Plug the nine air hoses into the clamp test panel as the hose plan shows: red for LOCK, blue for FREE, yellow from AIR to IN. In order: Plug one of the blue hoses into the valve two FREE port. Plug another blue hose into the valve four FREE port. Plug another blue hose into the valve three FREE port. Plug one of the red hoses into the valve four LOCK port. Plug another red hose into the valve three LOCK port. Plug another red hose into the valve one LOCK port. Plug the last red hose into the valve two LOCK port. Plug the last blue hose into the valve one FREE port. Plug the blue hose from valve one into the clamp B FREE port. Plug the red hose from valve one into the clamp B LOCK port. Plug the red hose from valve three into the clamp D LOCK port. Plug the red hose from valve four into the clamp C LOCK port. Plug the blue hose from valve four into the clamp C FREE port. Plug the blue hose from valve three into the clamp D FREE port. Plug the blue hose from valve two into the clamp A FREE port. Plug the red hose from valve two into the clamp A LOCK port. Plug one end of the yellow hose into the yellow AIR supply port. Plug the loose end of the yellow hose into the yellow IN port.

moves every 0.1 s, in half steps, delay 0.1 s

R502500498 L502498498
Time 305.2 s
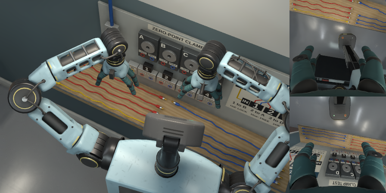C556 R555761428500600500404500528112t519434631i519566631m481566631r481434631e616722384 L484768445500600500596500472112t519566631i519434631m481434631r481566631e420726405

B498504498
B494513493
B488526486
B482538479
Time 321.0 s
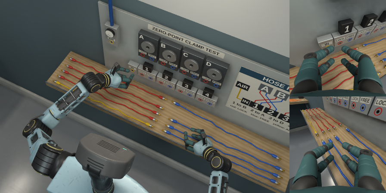C556 R561870445454541579586500551019t519482631i519518631m481518631r481482631e568858328 L491845506566554552562500422017t519516631i519484631m481484631r481517631e398844433

R495508521501484502500t500508497i500487496m500487496r500513496
R491516536501472502500t500504499i500495499m500495499r500505499
R490520547500464500500t500508498i500489496m500489496r500511496
R490522552500458500500t500496502i500506502m500506502r500494502
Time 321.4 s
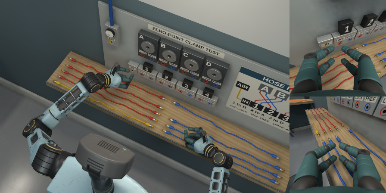C556 R560872448446541574581501559006t519488629i519510629m481510629r481490629e569858333 L491845506566554552562500422017t519516631i519484631m481484631r481517631e398844433

R486522554500456500500
R477520552500462500500
R467518550500472500500
R456514546501484497500i500502501m500502501
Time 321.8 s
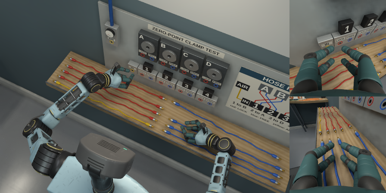C556 R558876457430540559565501576015t519484631i519515630m481515630r481485630e570855350 L491845506566554552562500422017t519516631i519484631m481484631r481517631e398844433

R452514542501492497500
R461518529
R474522515
R489524505m500501500
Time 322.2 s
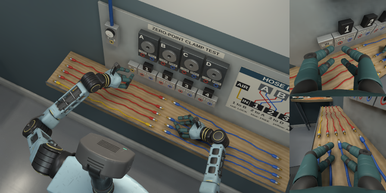C556 R551878463427540555560500580017t519484631i519516631m481516631r481484631e567853360 L490845506566553552562500422017t519516631i519484631m481484631r481517631e398844433

R494526501r500499501
hold
R495526503
Rm500502502
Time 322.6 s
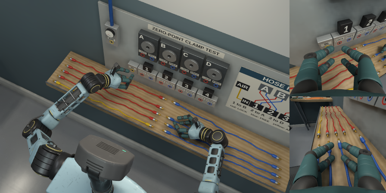C556 R550879464427540556561499580017t519484631i519517631m481516630r481485630e566853361 L490845505567553552562500421017t519516631i519484631m481484631r481517631e399844433

Rr500498502
hold
R494526501r500498502
Rt500505500i500495500m500497501r500503501
Rr500504501
Rt500505500i500495500m500499500r500504500
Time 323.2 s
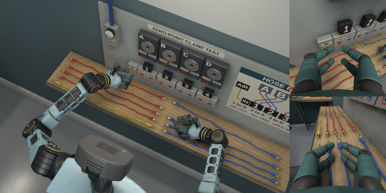C556 R551879464427540556561499580013t519486631i519515631m481515631r481484631e566853361 L490845505566553552562500422017t519516631i519484631m481484631r481517631e399844433

Rt500505500i500495500m500501500r500499500
Rt500505500i500495500r500500499
Rt500505500i500495500r500499500
Rt500505500i500495500m500502501
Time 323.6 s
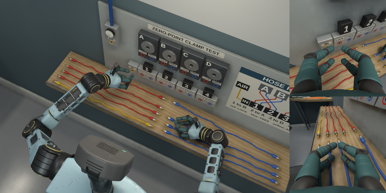C556 R550879464427540556561499580001t519492631i519509631m481516630r481484630e566853361 L490845506566553552562500422017t519516631i519484631m481484631r481517631e399844433

Rt500505500i500495500r500498501
Rt500506500i500494500
Ri500493499 L502502504
Rt500506497i500490495m500495499r500505499
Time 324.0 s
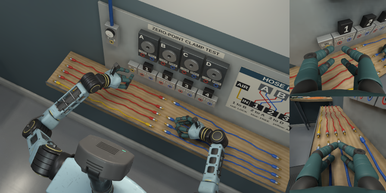C556 R550879464427540556561499580000t519495633i519508633m481516630r481484630e566853361 L490845506566553552562500422017t519516631i519484631m481484631r481517631e399844433

Rt500517490i500474485m500479492r500521492
Rt500527481i500460469m500464479r500536479
Rt500533475i500454457m500457468r500544468
Rt500532475m500462470r500533473
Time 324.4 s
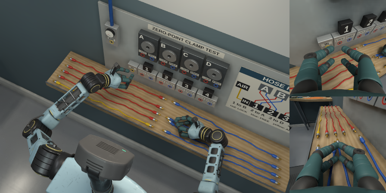C556 R550879465428540556561498579000t519497631i519506632m481509628r481499625e566853361 L490845506566553552562500422017t519516631i519484631m481484631r481517631e399844433

Rm500464472r500527478
R495520494t500530477
R497506495t500523484i500462470m500470482r500520487
R504490494t500504495i500485490m500488496r500502500
